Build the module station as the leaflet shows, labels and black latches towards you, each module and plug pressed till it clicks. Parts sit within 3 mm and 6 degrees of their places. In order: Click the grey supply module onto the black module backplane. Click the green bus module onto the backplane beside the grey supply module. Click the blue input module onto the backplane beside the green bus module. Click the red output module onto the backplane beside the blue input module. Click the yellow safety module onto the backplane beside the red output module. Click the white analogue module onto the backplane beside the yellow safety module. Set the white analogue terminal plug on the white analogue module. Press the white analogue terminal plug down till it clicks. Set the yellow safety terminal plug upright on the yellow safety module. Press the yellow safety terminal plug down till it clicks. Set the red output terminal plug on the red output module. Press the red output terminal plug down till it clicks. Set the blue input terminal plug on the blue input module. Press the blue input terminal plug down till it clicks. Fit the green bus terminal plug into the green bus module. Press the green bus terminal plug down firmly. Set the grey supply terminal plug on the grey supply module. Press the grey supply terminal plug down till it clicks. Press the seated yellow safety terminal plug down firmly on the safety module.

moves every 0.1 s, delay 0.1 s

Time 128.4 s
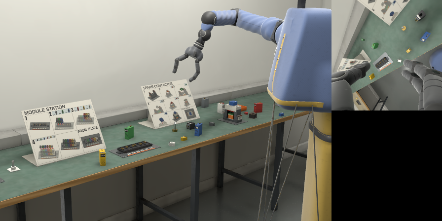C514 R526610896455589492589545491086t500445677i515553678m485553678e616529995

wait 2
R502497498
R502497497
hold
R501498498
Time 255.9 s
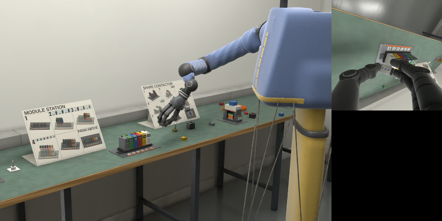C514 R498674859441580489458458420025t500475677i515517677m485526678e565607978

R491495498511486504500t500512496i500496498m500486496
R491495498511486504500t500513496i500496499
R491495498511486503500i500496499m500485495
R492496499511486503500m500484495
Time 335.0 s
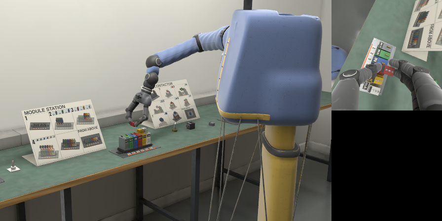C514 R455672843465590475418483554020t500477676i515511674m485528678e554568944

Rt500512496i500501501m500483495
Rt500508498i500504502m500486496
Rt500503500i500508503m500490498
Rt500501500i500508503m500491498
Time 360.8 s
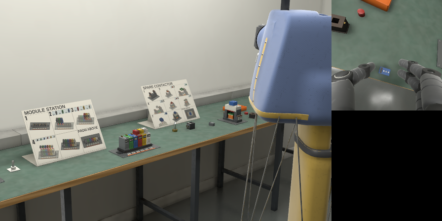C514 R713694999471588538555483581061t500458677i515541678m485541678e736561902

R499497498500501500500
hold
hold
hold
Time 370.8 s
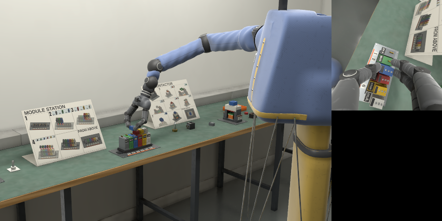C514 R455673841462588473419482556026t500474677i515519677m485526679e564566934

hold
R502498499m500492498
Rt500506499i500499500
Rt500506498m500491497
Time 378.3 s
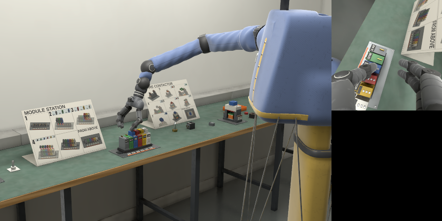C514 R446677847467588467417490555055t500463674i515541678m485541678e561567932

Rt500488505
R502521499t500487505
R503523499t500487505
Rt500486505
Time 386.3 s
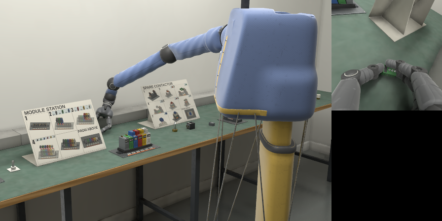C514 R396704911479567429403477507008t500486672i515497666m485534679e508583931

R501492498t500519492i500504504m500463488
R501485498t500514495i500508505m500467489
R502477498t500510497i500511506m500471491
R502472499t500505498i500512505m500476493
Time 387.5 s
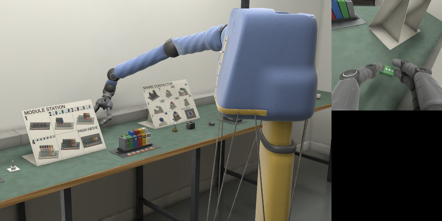C514 R396688910479568430403477507025t500476677i515519676m485527678e513574937

R507477492508504503500e525485519
R511475488511505505500t500509497m500488497
R512478484514507506500i500499500
R513482482515508506500
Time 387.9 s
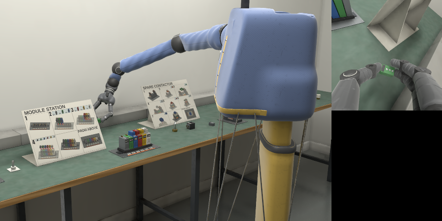C514 R400680906469577444405470510024t500476676i515518676m485528678e529566948

R514484480514508506500t500508498
R515486478513509506500m500488497
R518486475513510507500t500507498i500501501
R522486470513510507500m500489497
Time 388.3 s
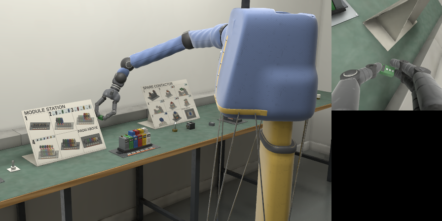C514 R405674897456583466410458515024t500476677i515518676m485528678e542562954

R526487465511511506500t500506498
R529488461508512506500t500505498i500501500m500490497e511499504
R531490458504511505500i500501500e505499501
R531492457499510503500
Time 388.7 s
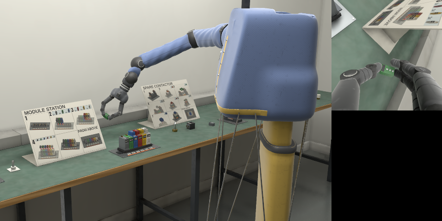C514 R417670881445582485418449525025t500476676i515519676m485528678e547561956

R531493457496508501500
R532495458492507500500t500507498m500490497
R532496458489506499500t500509498i500498500m500488497
R531497459486505498500
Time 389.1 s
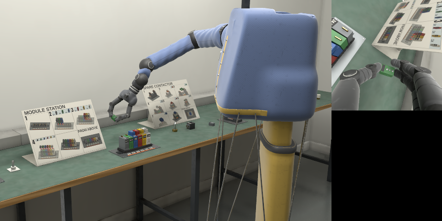C514 R431668863442580483422452540025t500476677i515519676m485527678e549563956

R530499460484504498500t500507498i500499500m500489497e511502503
R528501463482502498500t500508497m500488496e514500504
R525503466482501498500t500507497m500489497e516503505
R523504470482500498500
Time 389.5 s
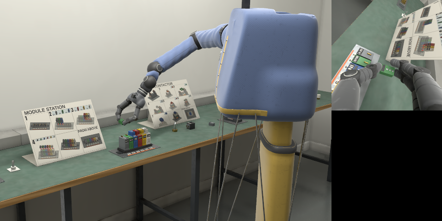C514 R444669844443574464423468555024t500476676i515518676m485528678e553565957

R520506474482500499500
R515510481486500500500t500509497i500498499m500486496
R510513488491499500500t500511496i500497498m500485495
R505509494t500512496i500496498m500484495
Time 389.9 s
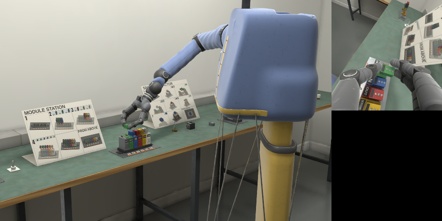C514 R449672837444568453423478560023t500477676i515517676m485528678e557568958

Rt500510497i500499500m500485496
Rt500507498i500502501m500488497
Rt500505499i500504502m500489497
Rt500505499
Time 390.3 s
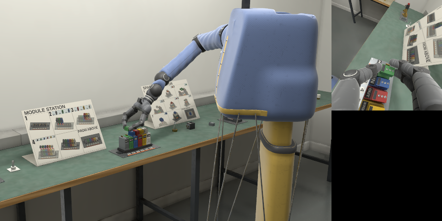C514 R449674837444567452423479560024t500476676i515517676m485528678e557569958

Rt500505499i500503501
Rm500490497
Rt500505499m500491498
Ri500501500
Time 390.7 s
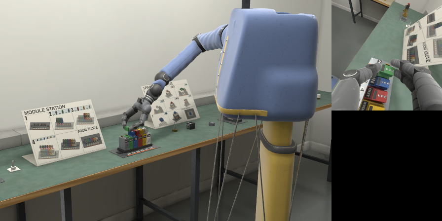C514 R449674837444567451423479560026t500475677i515519677m485527678e557569958

Ri500501500m500492498
Rt500505498
Rt500504498i500501500
hold
R500499498t500505499
Rt500507498i500499500m500490497
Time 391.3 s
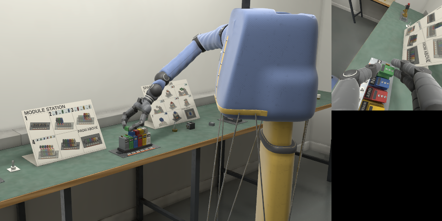C514 R449674837444567451423479560027t500475677i515521677m485527678e557569957

Rt500509497i500497499m500489497
hold
Rt500507498i500499500
R500501499m500490497
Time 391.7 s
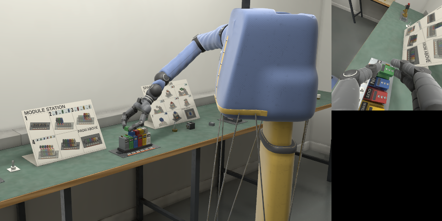C514 R449674837444567451423479560025t500476676i515518676m485527678e557569957

R499506499499501501500
R499510499t500506498
R500511499
R500510499i500501500
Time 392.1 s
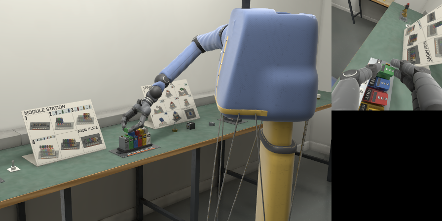C514 R448677836443566451423479561025t500476677i515519677m485527678e556571957

R501507499
R501503499
hold
Rt500507498i500499500m500490497
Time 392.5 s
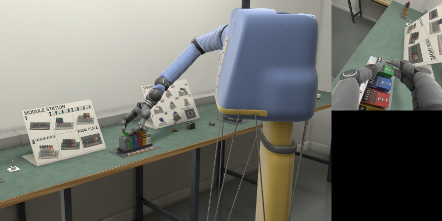C514 R448680837443566451423479561026t500476677i515520677m485527678e555572956

Rt500509497i500497499m500488496
Rt500511496i500496498m500486496
Rt500513496i500495499m500485496
Rt500514495i500496498m500484495
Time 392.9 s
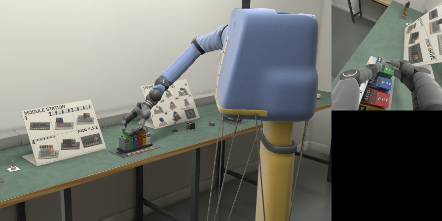C514 R448680837443566451423479561023t500476676i515517675m485527678e555572956

R501499499t500525490i500488496m500475491
R501500499t500538480i500479490m500463484
R502500499t500540478i500479490m500460482
Rm500457480
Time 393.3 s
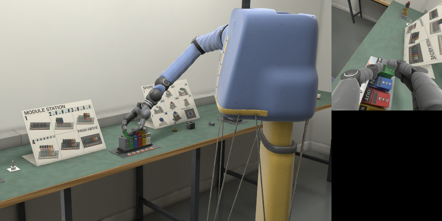C514 R449680836444566451423479560010t500482674i515498667m485531679e555572956

R500501500t500534480i500495498m500453478
R501501499t500530484i500499500m500452478
R503502498t500524488i500502502m500455481
R504504497t500525488
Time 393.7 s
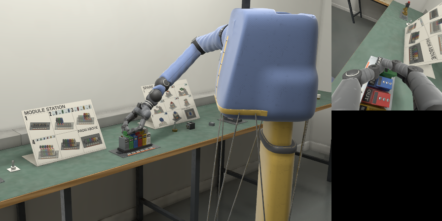C514 R449681837443566451423479561008t500485673i515496667m485533680e555573956

R504506497t500528486i500498500m500452479
R505508497t500529484i500496498m500450477
R505509497t500532480m500455482
R504509498t500531481i500497499
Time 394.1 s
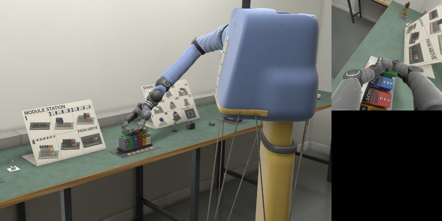C514 R449681836442566452424478561007t500487673i515497667m485536680e555573956

hold
Rt500530481i500496498m500452481
hold
hold
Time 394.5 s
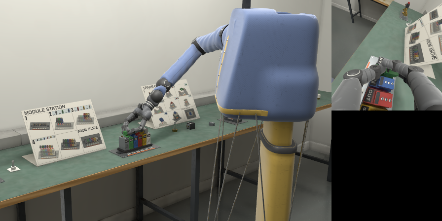C514 R449681836442566452424478561006t500489672i515497667m485537680e555573956

R502505499
R502502499
R501499499
R501495499
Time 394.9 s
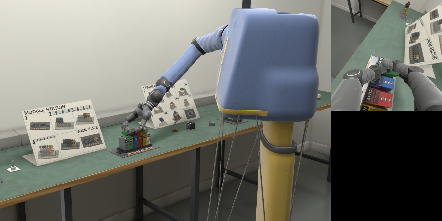C514 R449681836443566452424478561006t500489672i515497667m485537680e556573956

R501493499
R500491498t500529483i500497499m500452482
Rt500524487i500500501m500456485
R501497499t500520490i500504503m500460487
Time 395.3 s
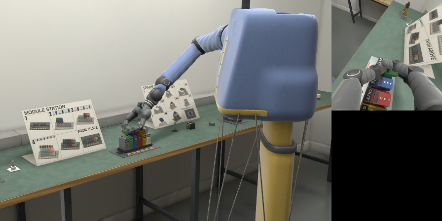C514 R449679836443566451423479561006t500488672i515497667m485537680e556572957

hold
Rm500461487
hold
hold
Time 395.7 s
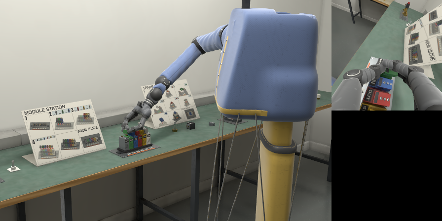C514 R449679836443566451423479561008t500487673i515498668m485536680e556572957

R501499498502502501500
R502500496504504503500e497500500
R503501495505505504500
R504501495506506504500
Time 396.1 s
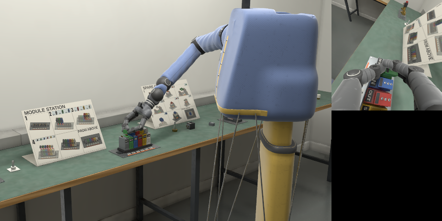C514 R449679835439567457427473563008t500487673i515498668m485536680e554573956

R504502495506506504500
R503502496506505504500
R502500497504503503500
hold
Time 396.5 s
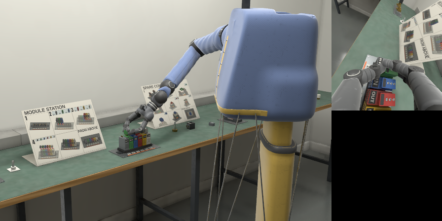C514 R450680834433566467433465565008t500487673i515498668m485536680e552577955

hold
R501500498
R501501498
R501501498
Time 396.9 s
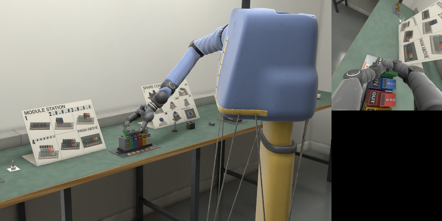C514 R450681834433566467433465565008t500487673i515498668m485536680e552577954

R501501499
R501502499
R502502499t500523487i500501501m500459486
Rt500527484i500498499m500456484
